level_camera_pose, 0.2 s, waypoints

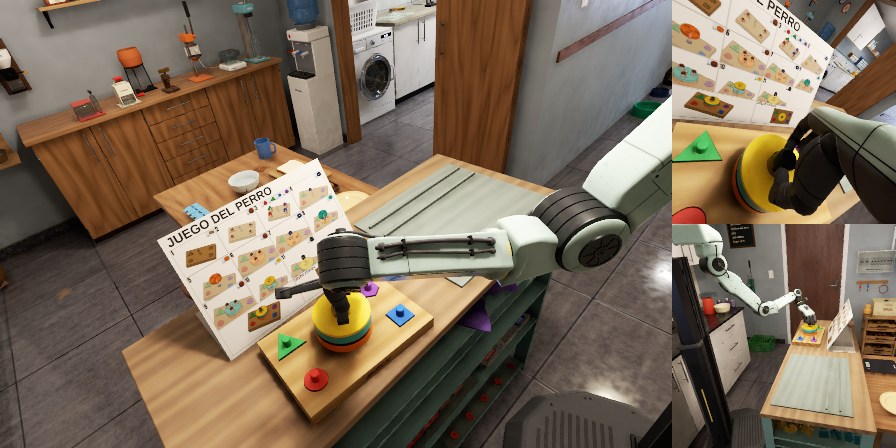R -66 579 503, -1 100 0, -5 0 100, 15, tips 22 32 129, 23 79 130, 8 54 75, -13 52 68. Base. Camera 1590, -8 59 80, 99 13 0
R483645376499600500495500600015t500500500i500500500m500500500r500500500 B500500500

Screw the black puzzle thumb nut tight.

R483645376500600500501500600017t500499500i500501500m500499500r500499500
